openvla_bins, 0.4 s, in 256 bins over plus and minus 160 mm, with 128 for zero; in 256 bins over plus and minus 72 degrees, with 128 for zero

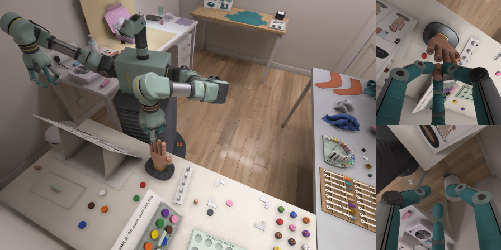R -627 -194 845, -5 67 74, -100 -4 -3, 27, tips 0 -22 147, 19 10 146, -19 11 146. L -136 43 748, -6 68 73, 82 -38 42, 13, tips 0 14 146, 13 -8 146, -12 -7 146. Base. Camera 844, 6 -68 -73

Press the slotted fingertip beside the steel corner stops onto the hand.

128 128 128 128 128 128 49 128 128 128 128 128 128 128 128 128 128 134 135 127 128 129 0 128 125 126 126 129 126 131 130 126 128 128 128
